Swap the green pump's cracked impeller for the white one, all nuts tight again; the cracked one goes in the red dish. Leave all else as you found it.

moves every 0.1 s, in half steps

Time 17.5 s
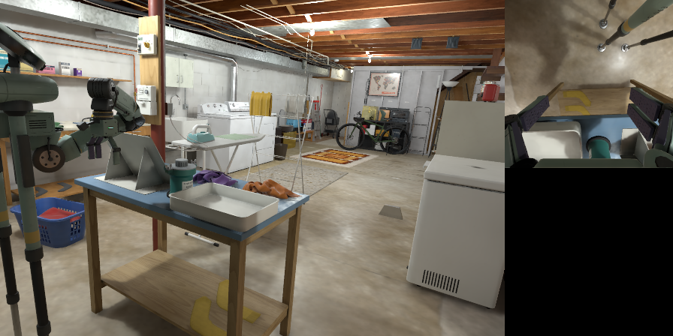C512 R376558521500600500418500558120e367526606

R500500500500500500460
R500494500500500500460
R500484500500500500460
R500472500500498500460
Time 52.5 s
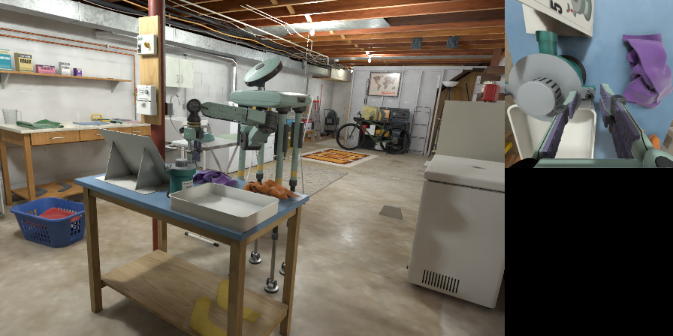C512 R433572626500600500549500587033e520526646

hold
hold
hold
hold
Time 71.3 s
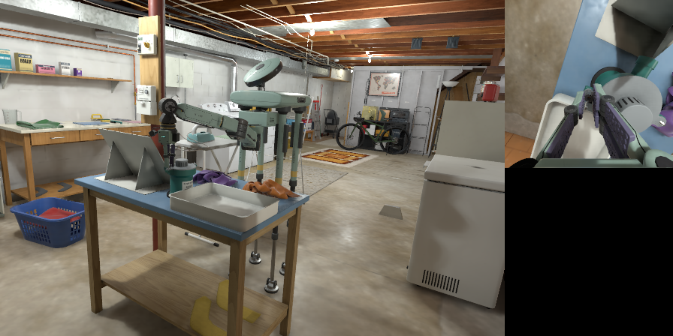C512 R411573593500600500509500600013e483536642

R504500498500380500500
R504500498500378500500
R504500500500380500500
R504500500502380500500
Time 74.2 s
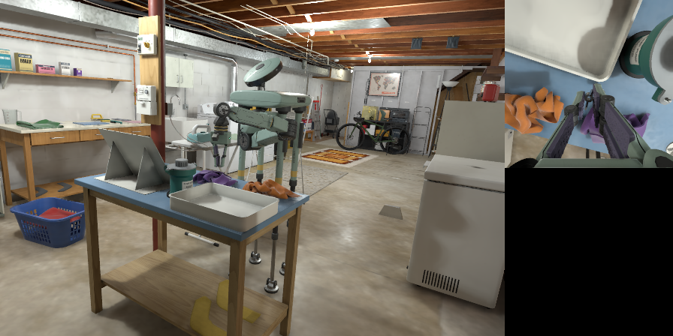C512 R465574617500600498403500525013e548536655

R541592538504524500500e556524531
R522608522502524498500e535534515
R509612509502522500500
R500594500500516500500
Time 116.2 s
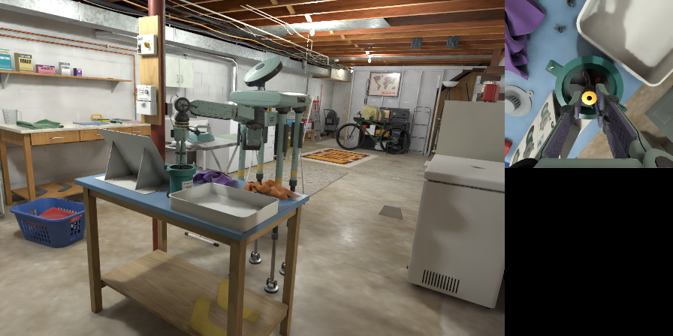C512 R422571610500600500502500400022e504522646

hold
R500500500
hold
R500498500
R500488500500504500500
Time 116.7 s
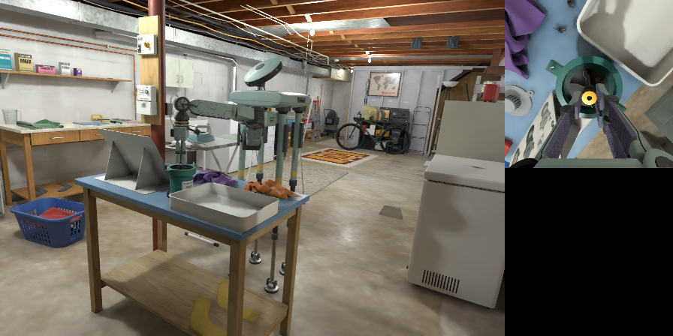C512 R422570610500600500502500400022e504522646

R500480504500514500500
R498478520500542500500
R499482538500570500500
R497494554500586500500
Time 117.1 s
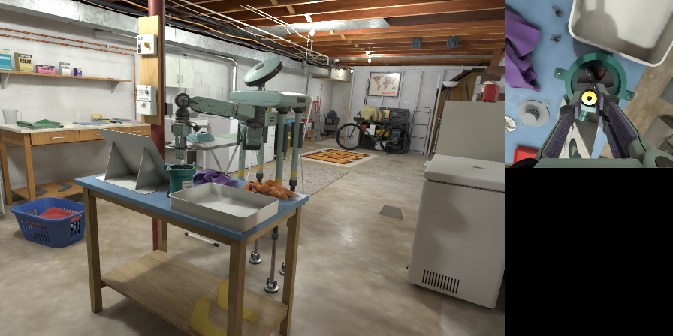C512 R422566615500600500467500406022e505521647

R498506564500592500500
R498516570500592498500
R498520574502592498500
R498528574502594498500e509534487
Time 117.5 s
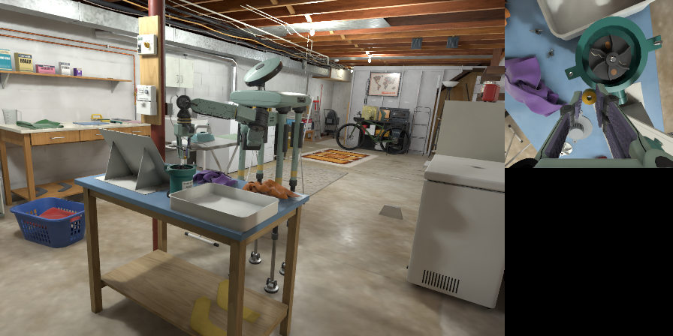C512 R421569630500600499416500447022e508524645

R498532568502592500500e507540485
R497538558502592500500e504544482
R498544550502592500500
R499554540500594500500
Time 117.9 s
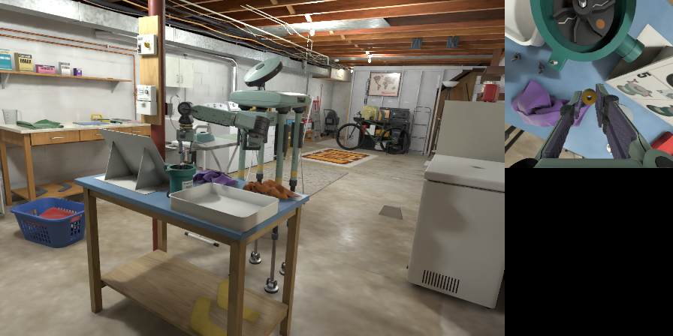C512 R421578642500600500400500510022e510533642

R499562530500594500500
R498570518500594500500
R499576508500592500500
R500582504500594500500
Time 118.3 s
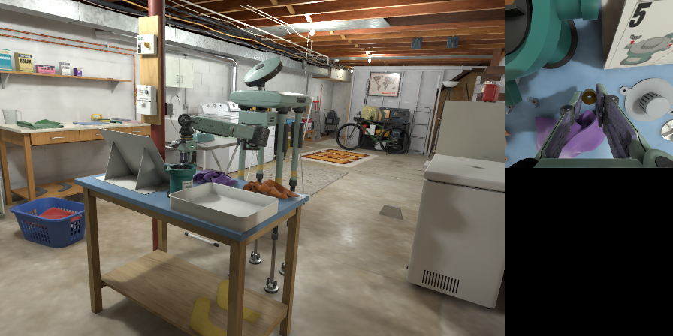C512 R421593645500600500428500570022e510544639

R500582500500590500500
R500570500500566500500
R502560500500544500500
R500538500500520500500
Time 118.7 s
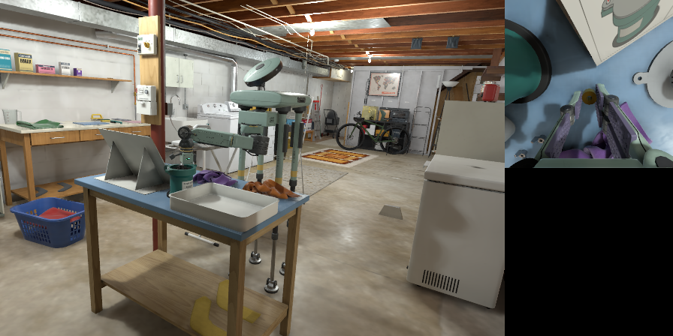C512 R421607645500600500463500593022e510554637

R500524500500506500515
R500512500
hold
hold
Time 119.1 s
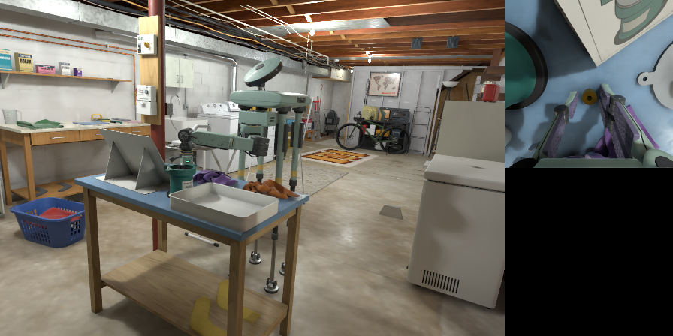C512 R421609645500600500464500593037e511555637

R500500500
hold
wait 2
R500484500e498500500
R500466500
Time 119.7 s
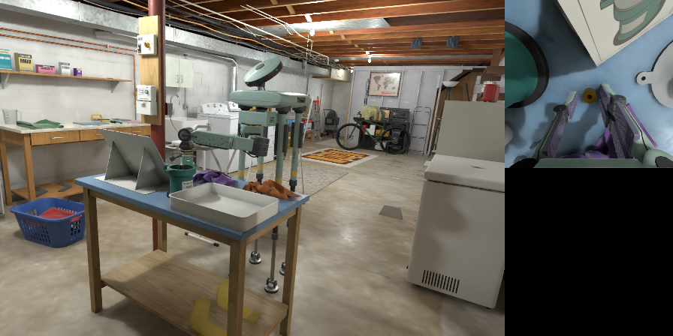C512 R421608645500600500464500593037e510556637

R500440500
R498418498
R497402494e497424512
R495394490e492412517
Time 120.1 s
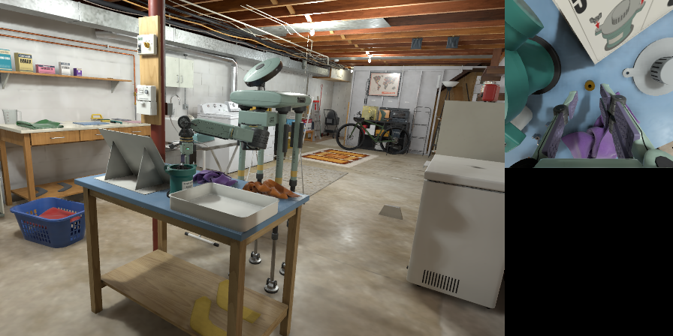C512 R420590644500600500464500593037e510546638

R490388481
R482396470
R473414443
R471442423
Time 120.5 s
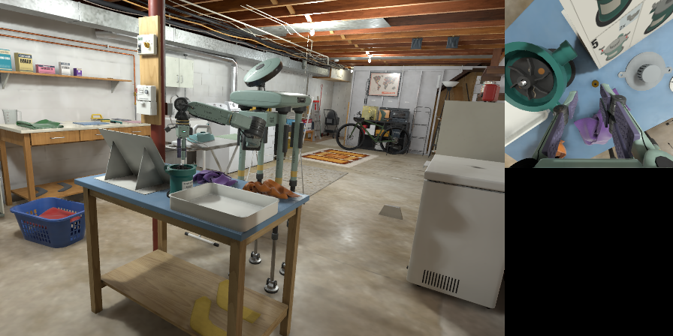C512 R416570636500600500464500593037e505534641

R484460404
R503470396
R527478400
R540490411
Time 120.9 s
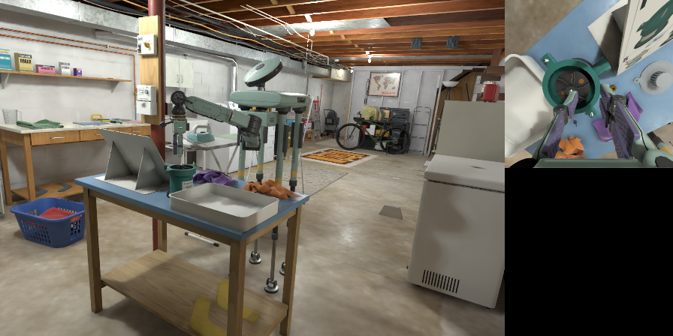C512 R417564618500600501464499593037e499531642

R535508441
R521522466
R509520487
hold
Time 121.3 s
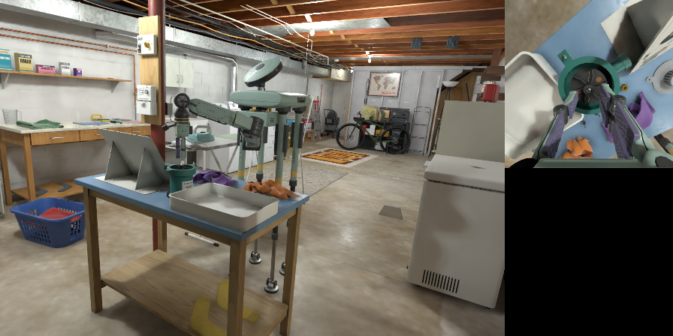C512 R422567610500600500464500593037e502533642

hold
hold
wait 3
R500512498
R500524498
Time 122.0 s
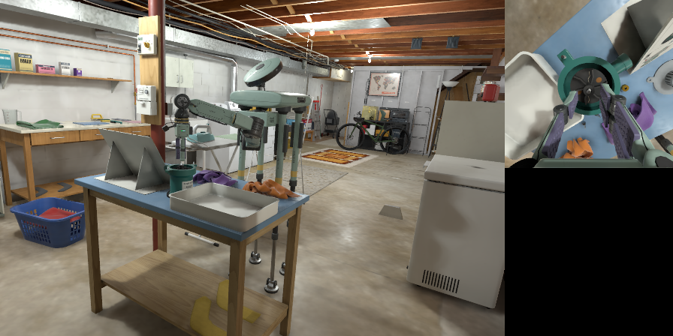C512 R422567610500600500464500593037e502533641

R500532500
R500530500
R500528500
R500522500500500500463
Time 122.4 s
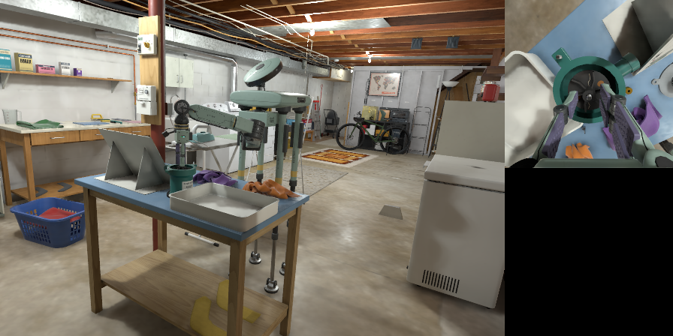C512 R422574610500600500464500593037e504537640

R502514500
hold
hold
hold
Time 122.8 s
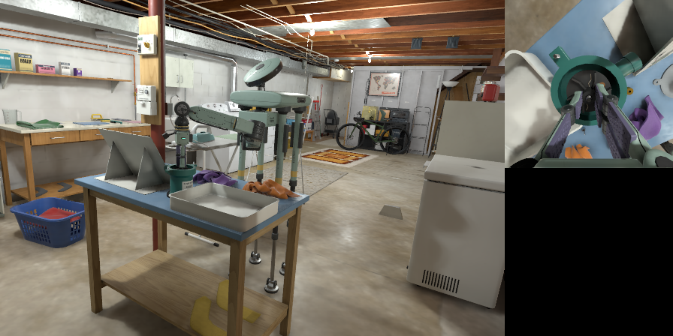C512 R422575610500600500464500593020e504537640

hold
R500488498
R500476498
R500466498
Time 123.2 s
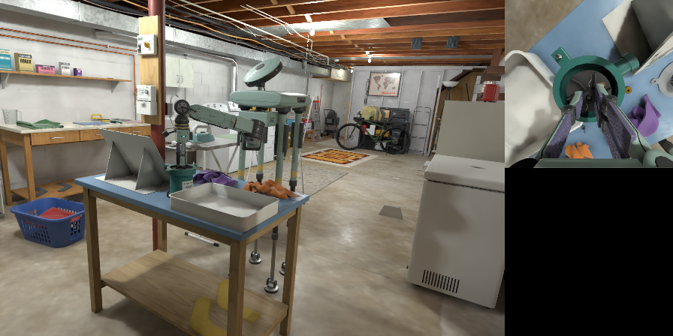C512 R422572610500600500464500593020e504536641

R500466498
R500466498
R498462500
R493454511
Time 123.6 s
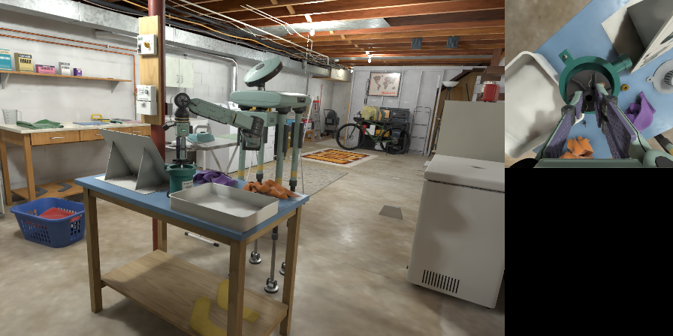C512 R422565610500600500464500593020e502533642

R486448525
R469456554
R453472580
R441492597
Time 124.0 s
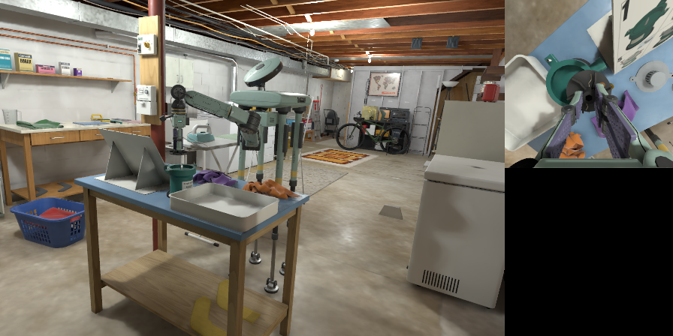C512 R415557622500600499464501593020e498528644

R441508599
R441520601
R443526597e458510500
R439530599
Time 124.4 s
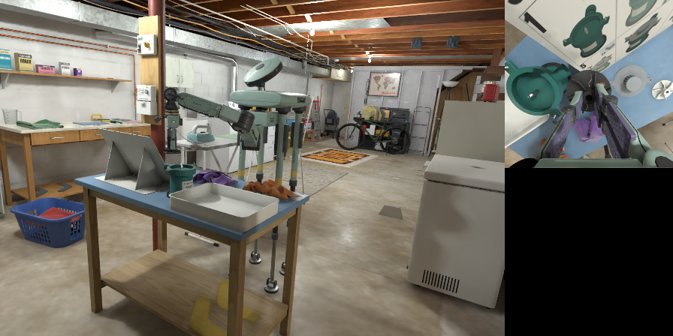C512 R403562642500600499464501593020e490527644

R438532595
R434532595
R430532592
R430530586
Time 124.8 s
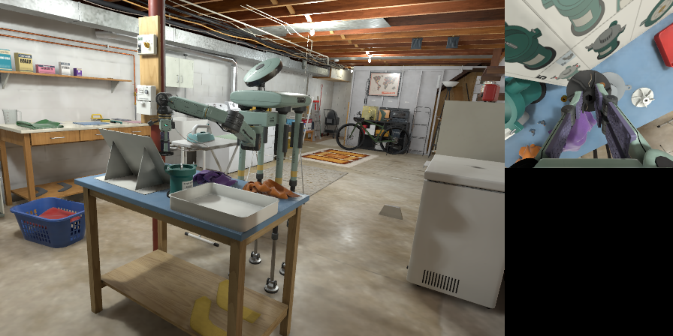C512 R391568659501600500464501593020e477528647

R428530586
R426530588
R424530588
R423530584
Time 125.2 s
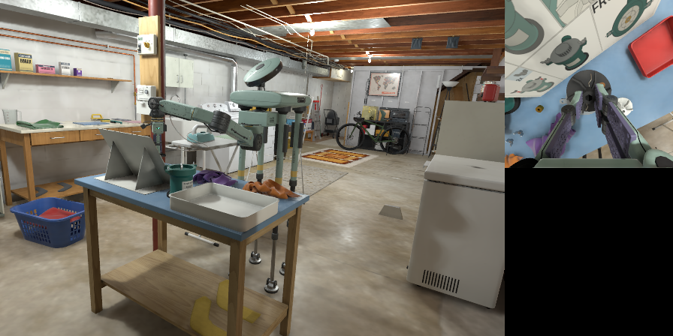C512 R376574677501600500464501593020e461530653

R421532583
R421532581
R421530581
R419530579
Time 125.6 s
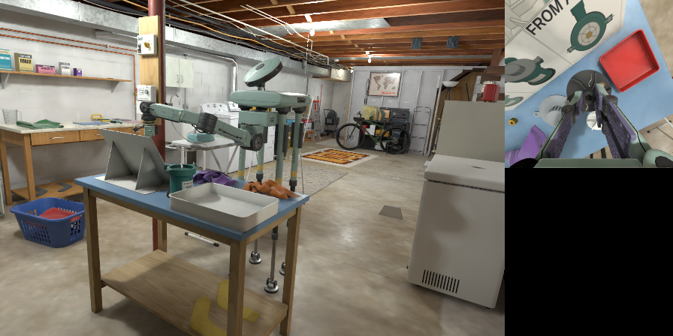C512 R357581696501600500464500593020e443533664

R419530579
R421530576
R428528570
R443520551
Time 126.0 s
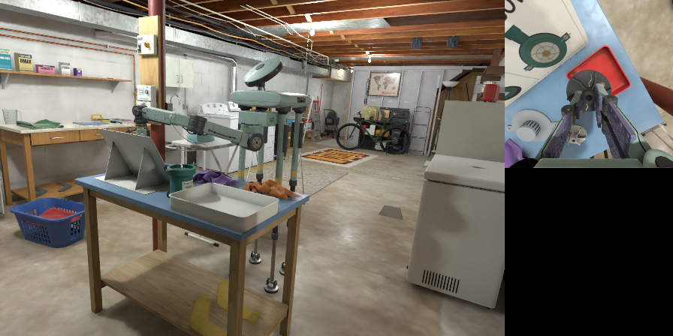C512 R341587711501600500464500593020e427538681

R461512535
R481506514
R494502503
hold
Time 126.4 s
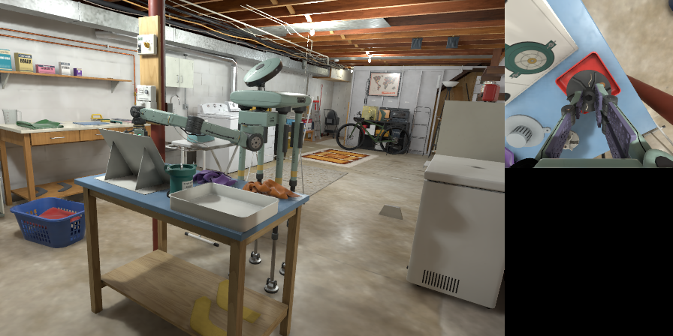C512 R338588714500600500464500593020e423539687

hold
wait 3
R502510500
R502520500
R504528498
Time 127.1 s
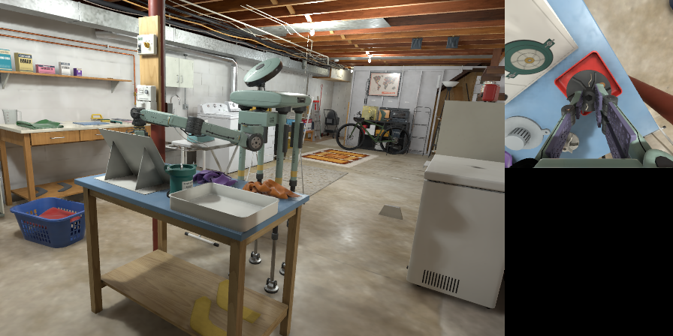C512 R338591714500600500464500593020e423540686

R504528500
R504530500
R504530502
R502528500
